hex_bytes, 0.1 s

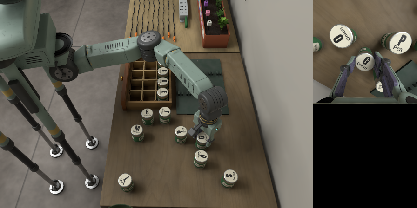R 152 860 445, 0 100 -1, -63 1 77, 47. Base. Camera 930, -3 82 58, 100 3 0

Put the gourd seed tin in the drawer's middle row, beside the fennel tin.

8007FF7AD800800800A45800800800
